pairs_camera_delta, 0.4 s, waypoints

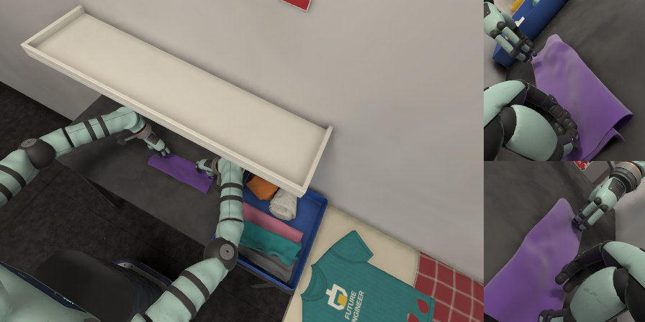R -144 51 1013, -14 44 89, -84 -53 13, 32, tips 12 17 105, 18 61 105, 4 62 105. L -333 -27 1056, -9 46 89, -92 -37 9, 0, tips 15 -38 99, 17 -47 102, 3 -53 103. Base. Camera 1776, 12 -45 -89

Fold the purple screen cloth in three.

R: position x=-6 y=-2 z=+3 thumb thumb_x=+0 thumb_y=+0 thumb_z=+0 index index_x=+0 index_y=+0 index_z=+0 middle middle_x=+0 middle_y=+0 middle_z=+0 | L: position x=-3 y=-2 z=+1 rotation rx=-0.4 ry=+0.3 rz=-0.2 thumb thumb_x=+0 thumb_y=-6 thumb_z=-1 index index_x=-1 index_y=+7 index_z=-1 middle middle_x=+0 middle_y=+6 middle_z=+0 | base forward=+0 left=+0 turn_left=+0.0
